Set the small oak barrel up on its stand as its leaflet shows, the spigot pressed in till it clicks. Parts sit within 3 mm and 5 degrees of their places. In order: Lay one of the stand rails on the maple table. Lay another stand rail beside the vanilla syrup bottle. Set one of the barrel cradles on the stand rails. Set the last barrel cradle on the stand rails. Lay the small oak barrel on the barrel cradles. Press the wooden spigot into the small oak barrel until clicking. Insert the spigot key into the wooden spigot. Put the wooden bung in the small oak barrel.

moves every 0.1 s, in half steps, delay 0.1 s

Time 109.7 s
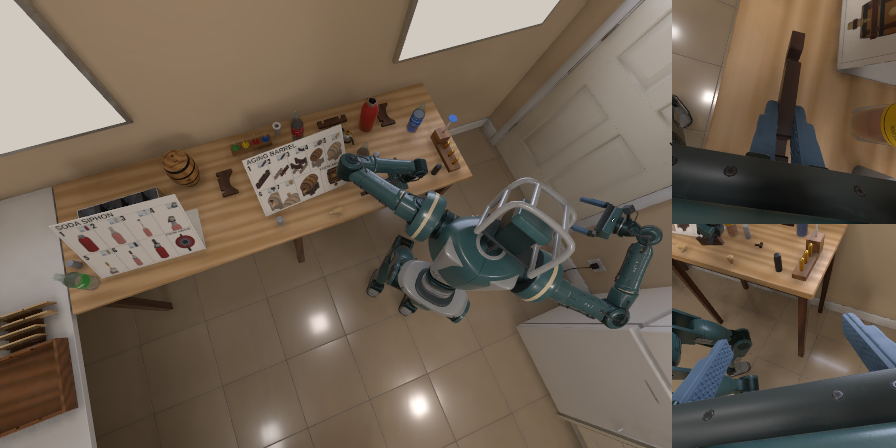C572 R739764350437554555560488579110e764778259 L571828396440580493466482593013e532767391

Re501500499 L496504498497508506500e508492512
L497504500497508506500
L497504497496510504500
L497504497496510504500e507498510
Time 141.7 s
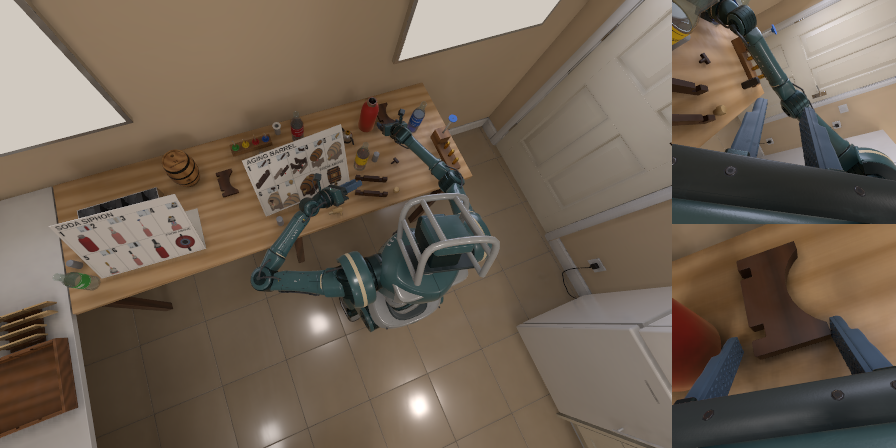C572 R589842494484564575598501520079e643800393 L541780382584512553540421454034e458790290

R500500500500500500460
R500500500500500500490
R500500500500500500490
R500500500500500500490
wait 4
R500488500
R500474500
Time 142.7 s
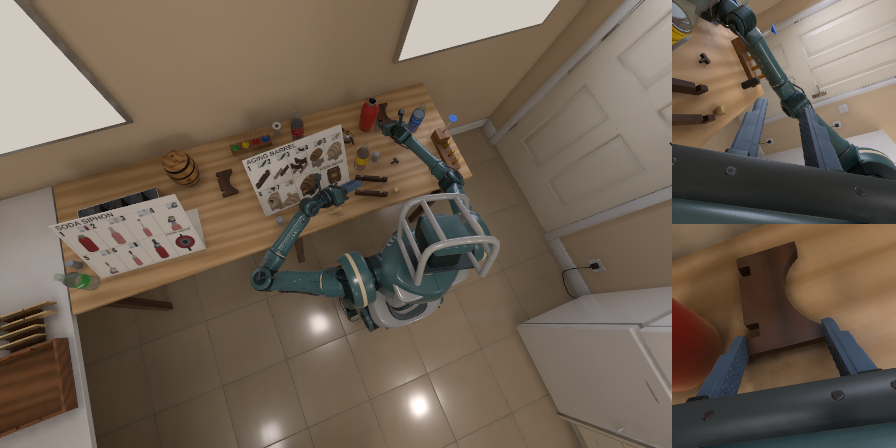C572 R589842494483564575598501520073e643800393 L541780382584512553540421454034e458790290

R500460500
R498448500
R497416496502498500500
R495386489502496500500
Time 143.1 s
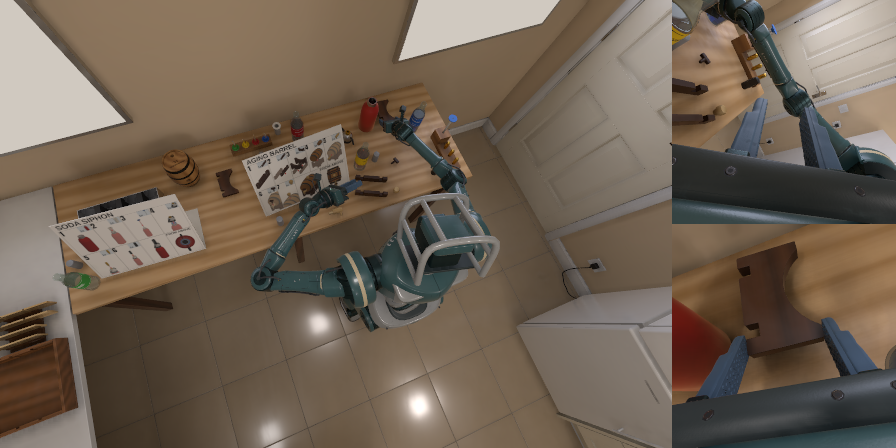C572 R589831493483564575598501521073e646796394 L541780382584512553540421454034e458790290

R494376481502494500500
R491378479504492500500
R487378474504488499500
R486378468504484499500
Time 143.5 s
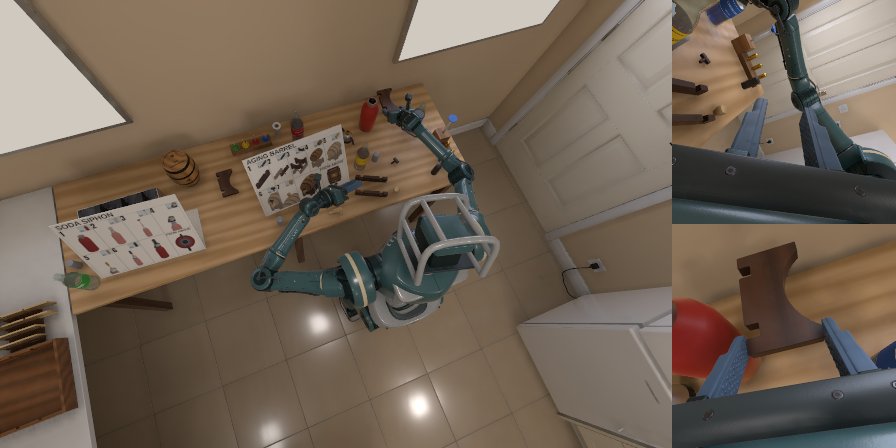C572 R588808490480562576597501525073e650790396 L541780382584512553540421454034e458790290

R484378464508482499500
R483380460510478499500
R480382453510474497500
R476386447510470497500
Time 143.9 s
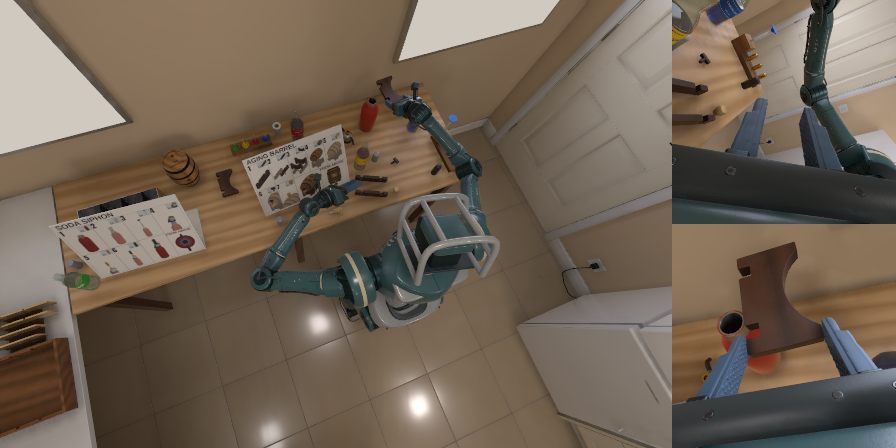C572 R584781482470558576592498538073e654781398 L541780382584512553540421454034e458790290

R473390440512464498500
R470396432517458496500
R467404423519450496500
R464410415523442495500
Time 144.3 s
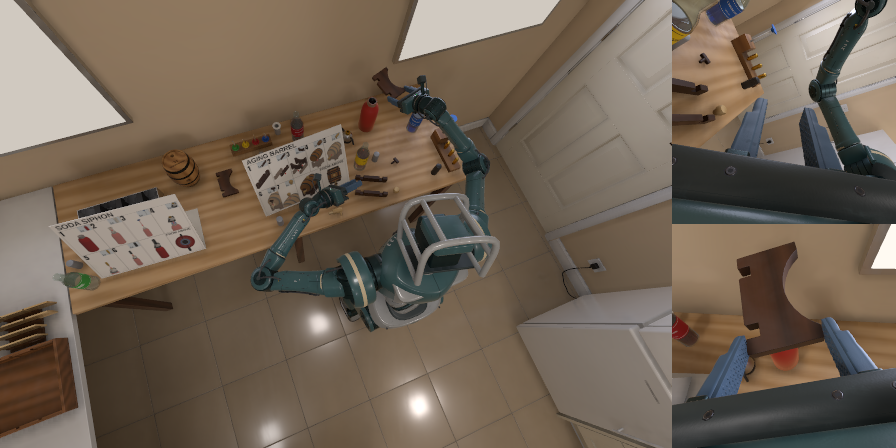C572 R579757468452552571579490560073e658773399 L541780382584512553540421454034e458790290

R464430415525438495500
R464450413525434495500
R466472417525434495500
R471490422525434495500
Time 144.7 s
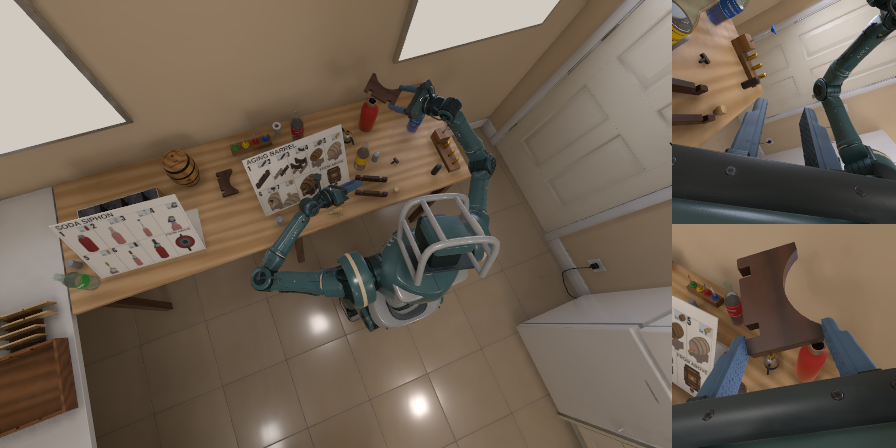C572 R571741447423543548538471588073e662770398 L541780382584512553540421454034e458790290

R475508428525434495500
R476524433525434495500
R480540437523434495500
R483552441523434495500
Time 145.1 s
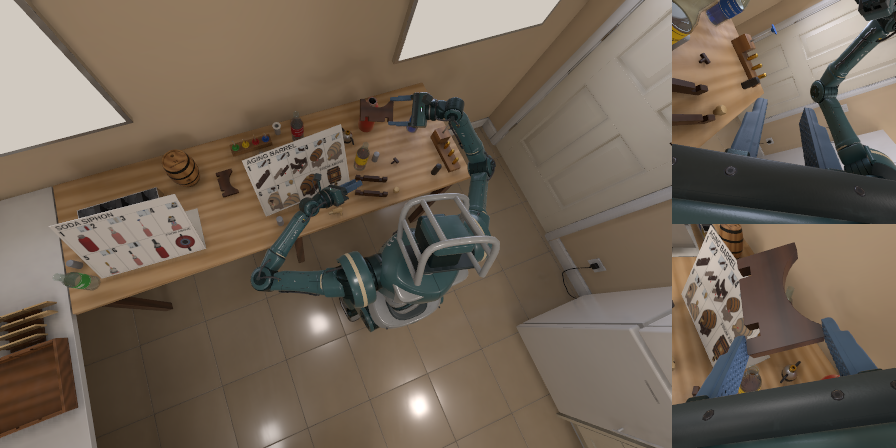C572 R565744431410540514492452587073e661776397 L541780382584512553540421454034e458790290

R487564446525432493500
R490574450527434493500
R494584455525436495500
R497596459525434493500
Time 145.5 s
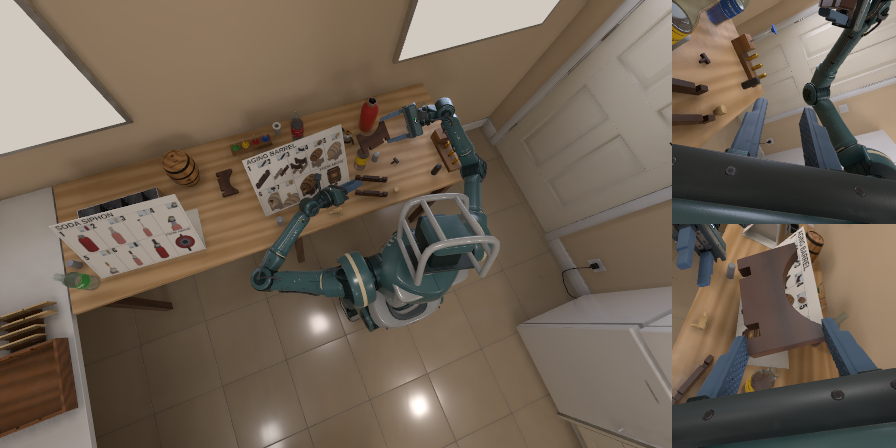C572 R563756421412545482456440566073e657781397 L541780382584512553540421454034e458790290

R500602468525436493500
R501600474523440495500
R502578482517456496500
R501552490512472498500
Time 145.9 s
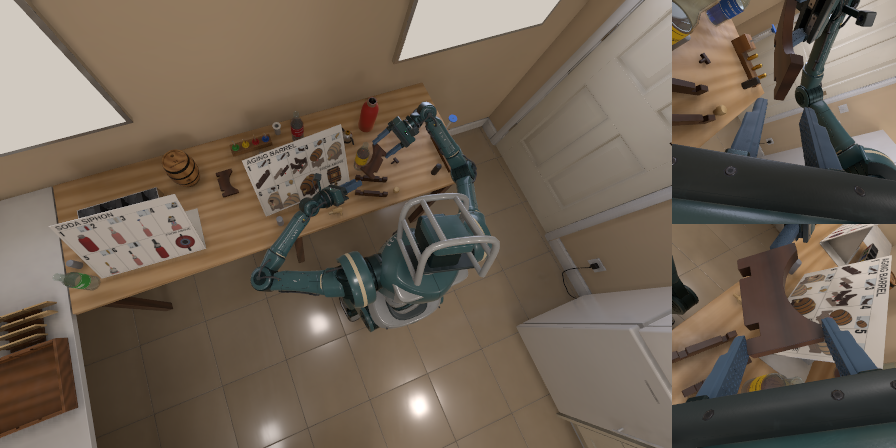C572 R563777414430554453430434527073e649787397 L541780382584512553540421454034e458790290

R502524496506486499500
hold
R500500500
hold
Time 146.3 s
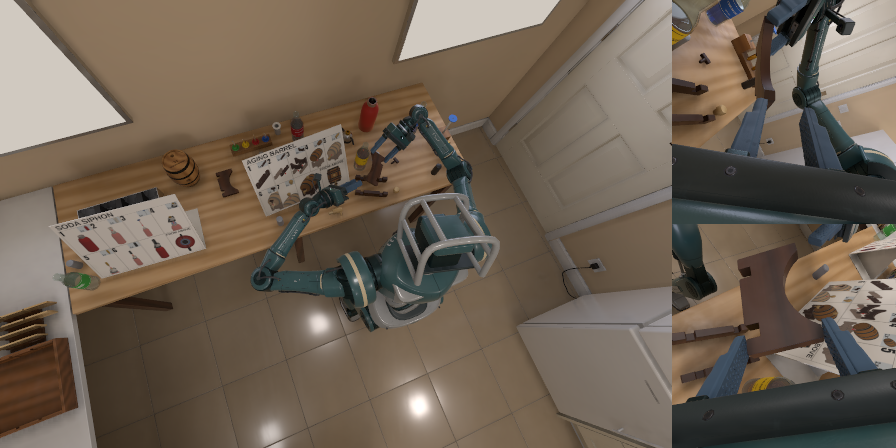C572 R563784412438558447427433514073e647788397 L541780382584512553540421454034e458790290

L502502502500498502500
L513512510497488508500
L526522515492480515500
L529522514492478517500
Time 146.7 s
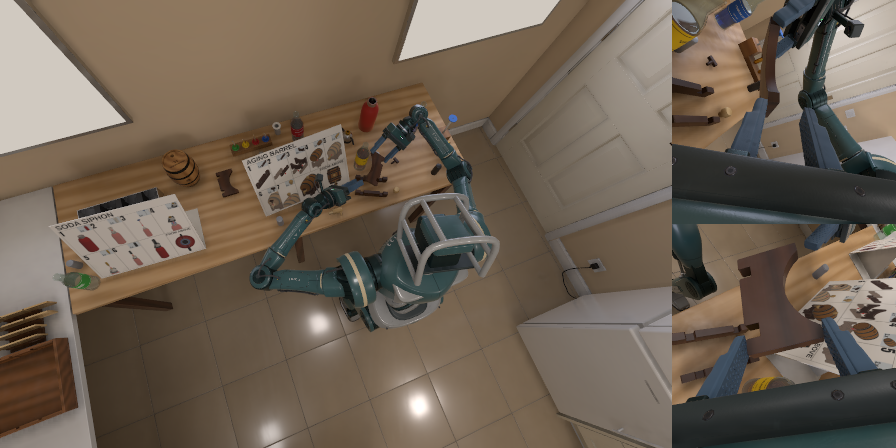C572 R563784412438558448427433514073e647788397 L544782384579519559549422460034e456785292

L525520511494480517500
L522516515495484511500
L523512523498490504500
L525510527
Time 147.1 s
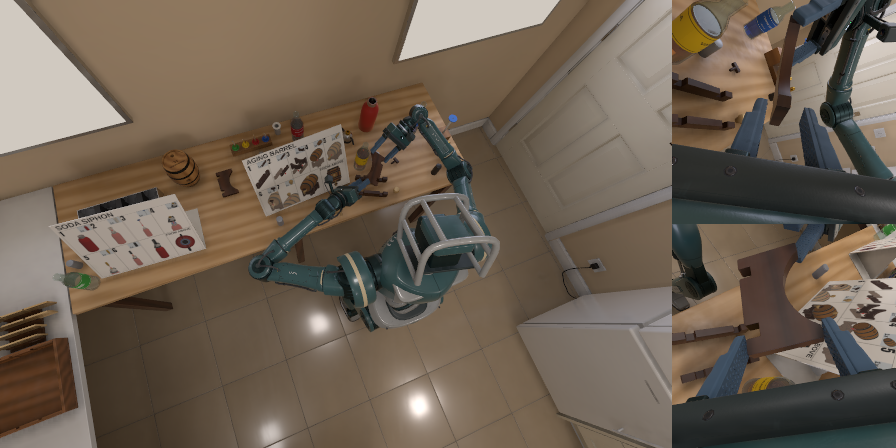C572 R563784412438558448427433514073e647788397 L549786387570527567559426468034e457784300

L525510527
L521508523
L516506516
L509504509
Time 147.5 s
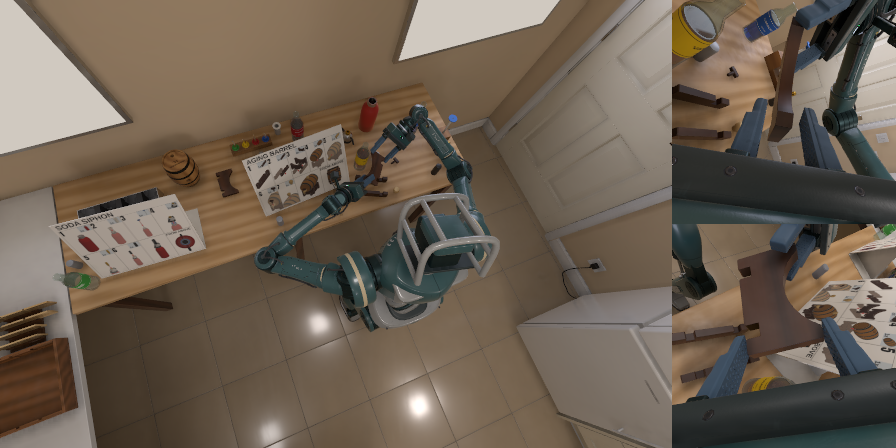C572 R563784412438558448427433514073e647788397 L554788392570527567559426468034e460789307

hold
hold
L500500500500500500466
hold
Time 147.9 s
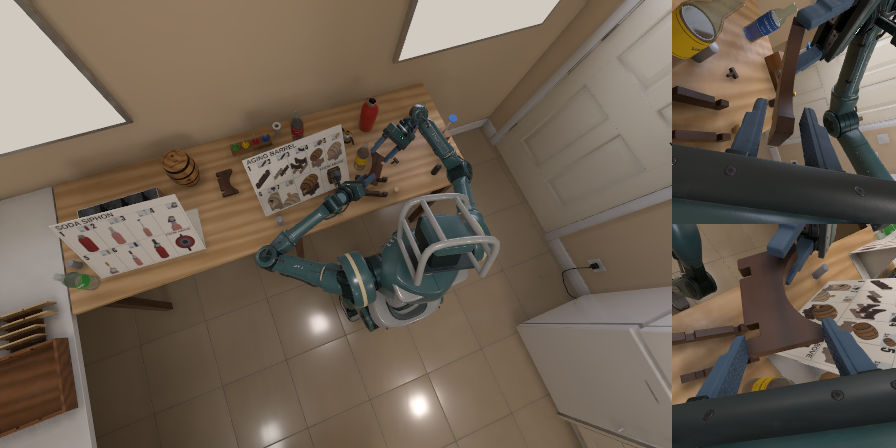C572 R563784412437558448427433514073e647788397 L554788393569527567559426468034e461789308

hold
hold
hold
L502498498500500500500
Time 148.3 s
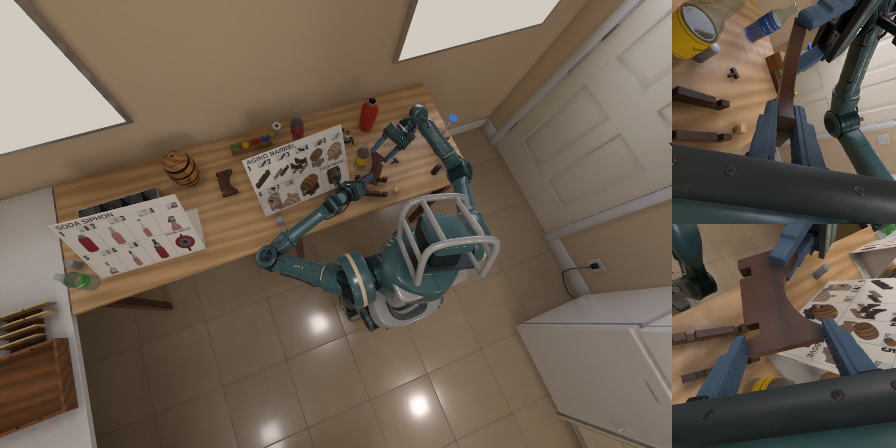C572 R563784412438558447427434514073e647788397 L554788393569527567559426469014e461789308

hold
hold
hold
R500500500500502500518
hold
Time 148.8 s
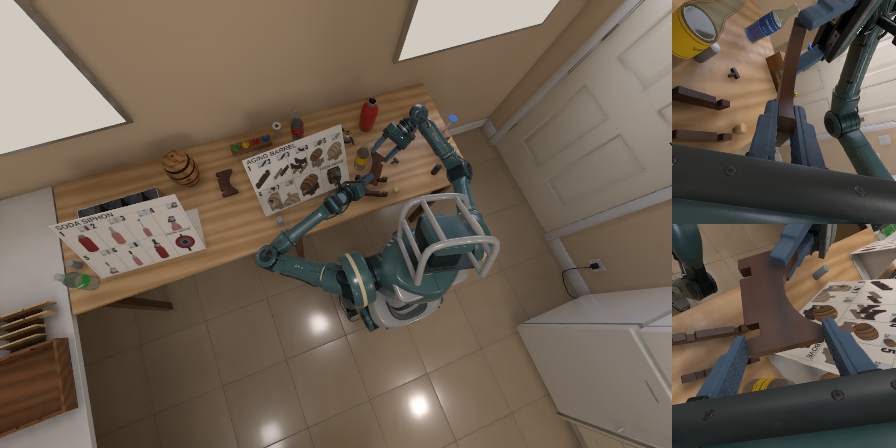C572 R563784412438558447427434514073e647788397 L554788393569527567560426469014e461789308

hold
hold
R509490509 L495498495
R533470528 L486496486
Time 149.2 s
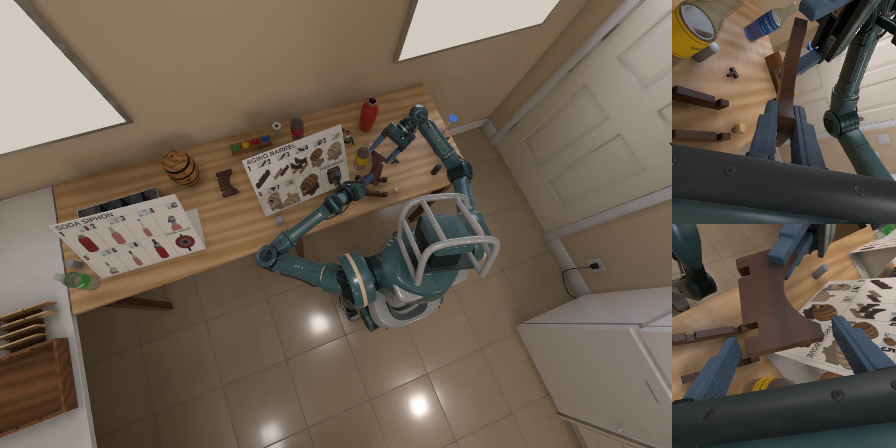C572 R563784412437558448427434515091e647788397 L555788392569527567559426469014e461789308

R547456540 L484494484
R542462533 L489496491
R529474524e511468507
R518482516e511472505
